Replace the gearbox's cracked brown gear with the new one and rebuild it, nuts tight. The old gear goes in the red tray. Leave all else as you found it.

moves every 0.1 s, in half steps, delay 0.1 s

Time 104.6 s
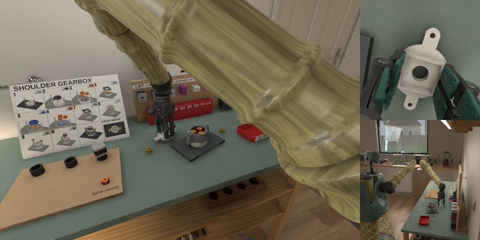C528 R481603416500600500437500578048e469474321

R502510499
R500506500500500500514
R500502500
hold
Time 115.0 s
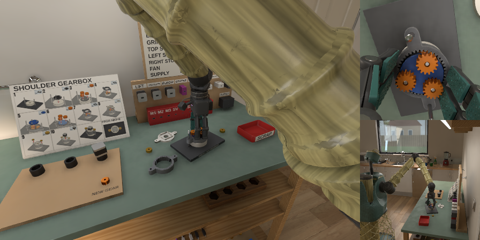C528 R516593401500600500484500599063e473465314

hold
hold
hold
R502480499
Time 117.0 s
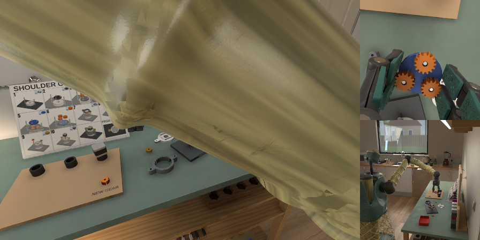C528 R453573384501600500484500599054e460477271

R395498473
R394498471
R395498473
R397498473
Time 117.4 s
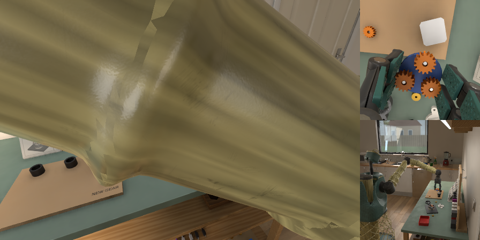C528 R429573378501600500484500599054e457483266

R397502473
R399510472
R406524475e478542499
R429546483
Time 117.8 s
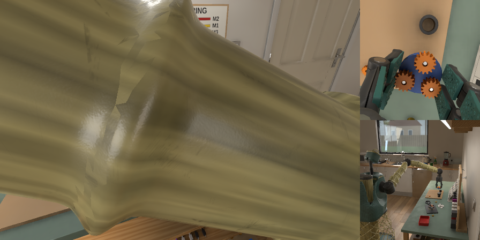C528 R408575372501600500484500599054e453491265

R453560489499502503500
R479552496
R495534499
R500518500
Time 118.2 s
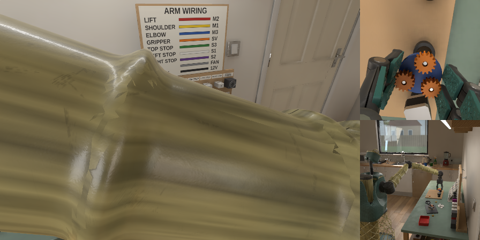C528 R401586371500600500485500599054e450498266

R502510499
R500506500
hold
hold
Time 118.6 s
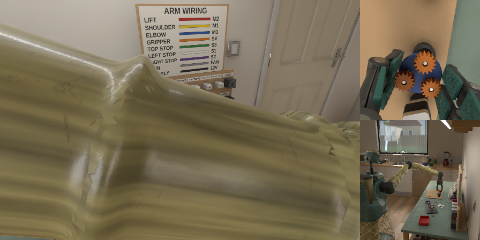C528 R401588371500600500485500599054e449499266

hold
R487518498
R475538497
R480540498
R495524499
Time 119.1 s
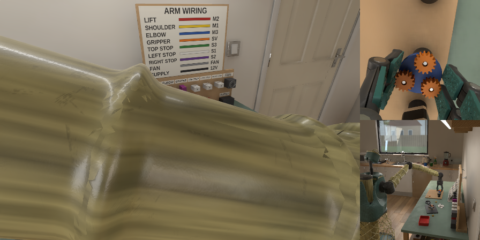C528 R397594370501600500485500599054e447503267

R502508499
R502504499501500502511
hold
hold
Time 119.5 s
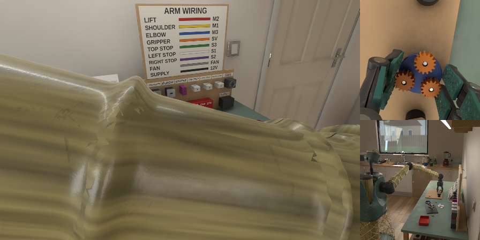C528 R397596370500600500485500599054e447504267

R502498499
hold
hold
hold
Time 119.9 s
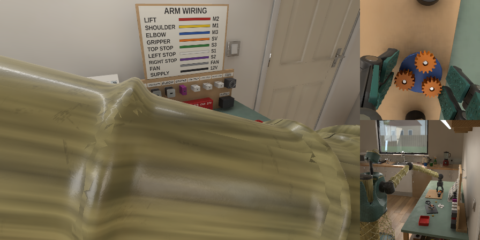C528 R397596370500600500485500599066e447504267

hold
hold
R502470499
R504442500
R518420503
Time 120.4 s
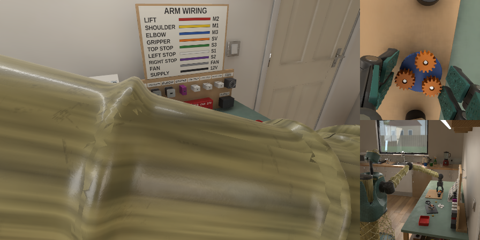C528 R397593370500600500485500599066e448500267

R540416508500498500526
R568442515499492498500
R591472522499486498500
R600494526500484500500
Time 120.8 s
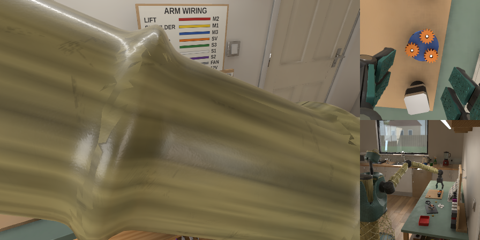C528 R408578373500600500481500598092e453490266

R604500526500486500500
R606498524501486497500
R607498526501486497500e516470514
R605500527501488497500e514472519
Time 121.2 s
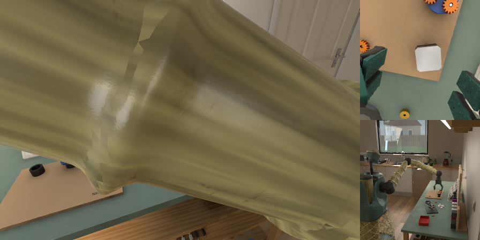C528 R431578379500600500470500595092e458482269

R605500527502488499500e517468525
R605500527500486500500e519466531
R606498524499486498500e521466534
R606500524501488497500
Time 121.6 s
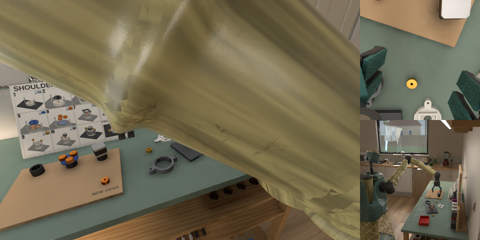C528 R451578384499600500462500592092e461476274

R605500527501488497500
R605500527502486499500
R607500526500486500500
R607498526501488497500
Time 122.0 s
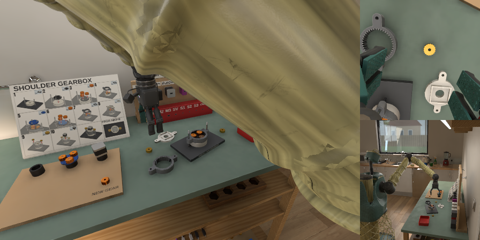C528 R474578390499600500453500588091e467467283

R605498527501488497500
R604500528501486497500
R605500527502486499500
R596500524500488500500
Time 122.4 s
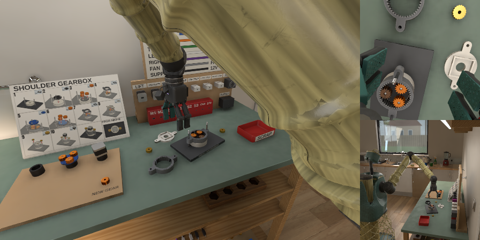C528 R497578396500600500444500583091e474459296

R581500518499490498500e525484548
R556502515501494497500
R534506510501496497500
R516508504
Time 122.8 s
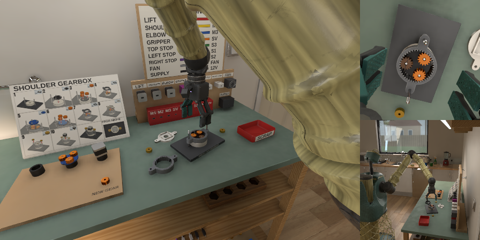C528 R515579400500600500438500578092e482454308

R507506500
R502504499502500499500
hold
hold
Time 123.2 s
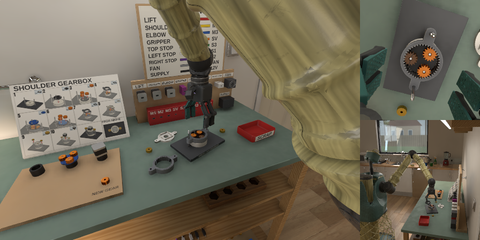C528 R517580400500600500437500578092e482454308

hold
R500522500
R500546500
R500560500
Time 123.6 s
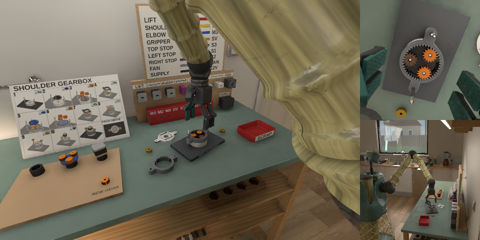C528 R517585401500600500437500578091e481456312

R500560500
R502550499
R502534499
R499520498
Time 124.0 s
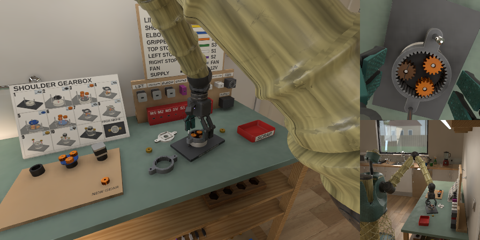C528 R517596401500600500437500578092e481459319

R499512498
hold
hold
R502498499500500500472
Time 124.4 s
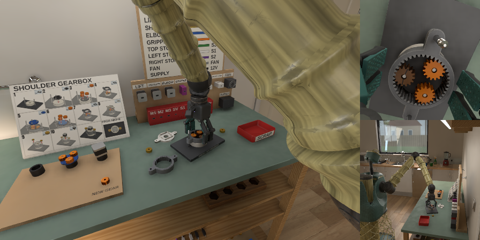C528 R516598401500600500437500578092e481459320

hold
hold
hold
hold
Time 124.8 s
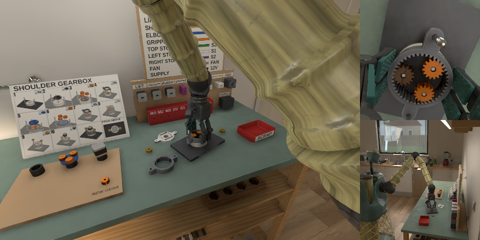C528 R516598401500600500437500578073e481459320

hold
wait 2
R501478497
R501452497
R501424497
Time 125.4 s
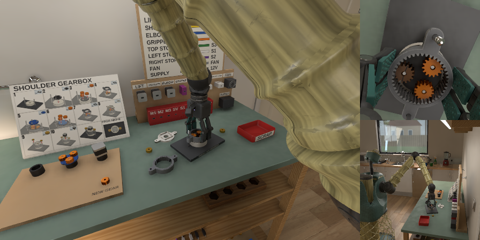C528 R516593401500600500437500578073e481458317

R499410494
R477422474
R451444450
R430470435500500500500
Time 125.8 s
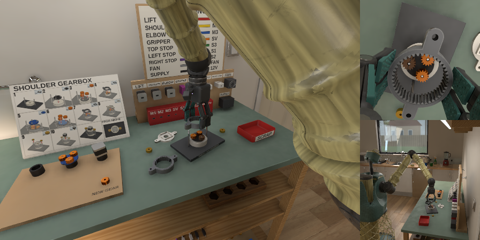C528 R511577396500600500437500578073e480454300

R421490428
R420500427
R419502425
R423514427e480524416
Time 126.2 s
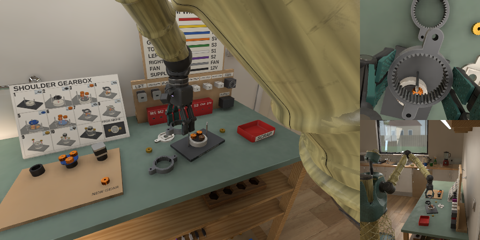C528 R494576380501600500437500578073e476457279

R431532437
R455558460
R480572482
R497562495
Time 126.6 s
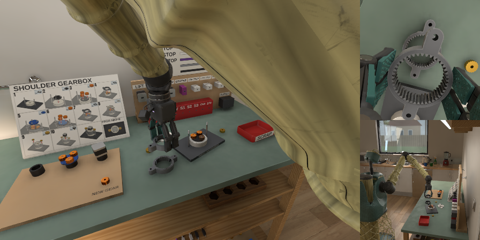C528 R484587371501600500437500578073e471463272

R500540500
R502522499
R501512497
hold
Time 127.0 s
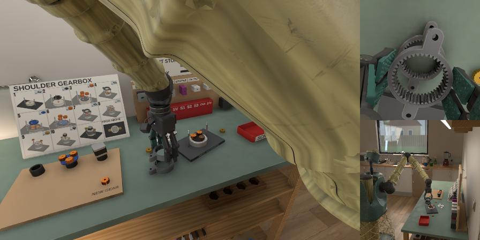C528 R484594371500600500437500578073e469464276

hold
hold
R497510495
R492522491
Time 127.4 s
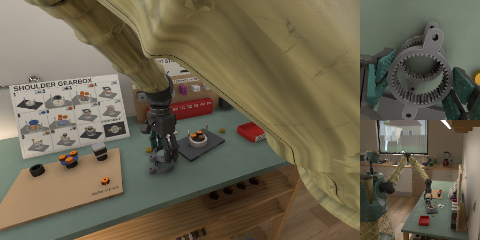C528 R483595370500600500437500578073e469465276

R492526491500498500500
R496522493
R501516497
R502510499
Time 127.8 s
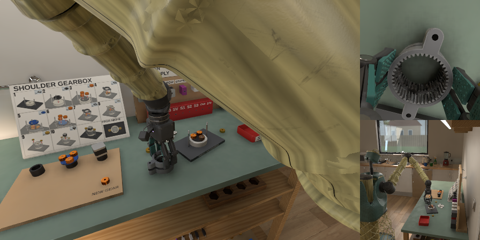C528 R482600369500600500436500577073e467466277

R502506499
R499504498500500500519
R499502498
hold
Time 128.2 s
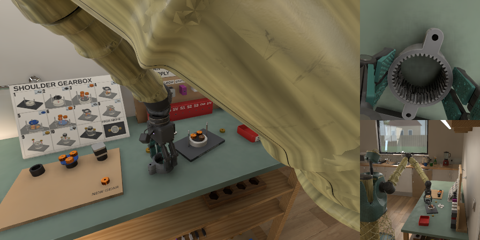C528 R482601369500600500436500577090e467467278

hold
hold
hold
R502484499
R502468499
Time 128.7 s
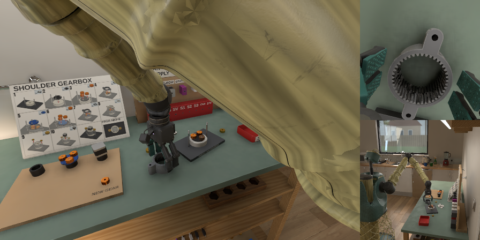C528 R482600369500600500436500577092e467466278

R500450500
R503436501
R510426505
R522424513500504500460e519482474
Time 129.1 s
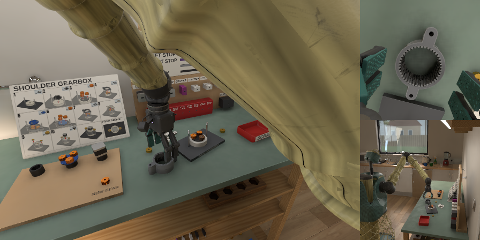C528 R483587369500600500436500577092e472462271

R530442519500528500460e502500487
R539468526499554498460
R550488535499570498460
R563496542502580499480
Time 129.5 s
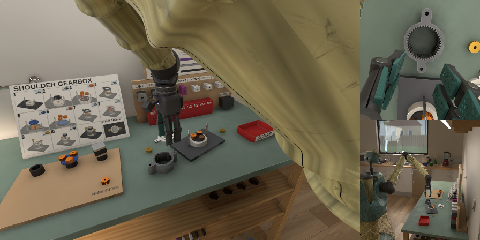C528 R492578375500600500467500594037e470464272

R571498544502584499500
R574500544499584498500
R575502546499584498500
R576502548500582500500
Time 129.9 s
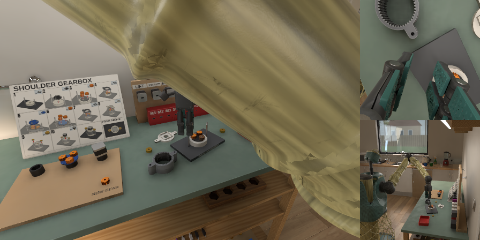C528 R507578385500600500530500596031e463471285

R571500544502578499500e474544569
R565500538501572497500
R545504529501554497500
R528506518500532500500
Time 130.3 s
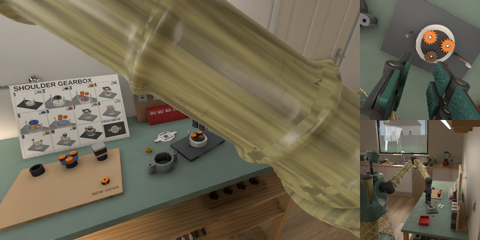C528 R520579393500600500573500568031e459479299

R513506506500514500500
R506508499
hold
hold
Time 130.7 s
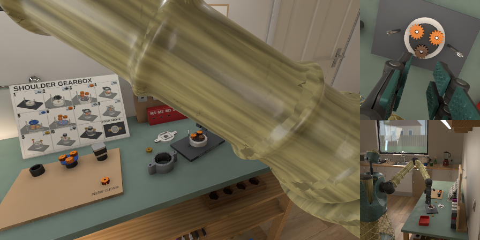C528 R522580394500600499578500563031e459481302

R500498500
hold
R499500498
R499508498
R498518497
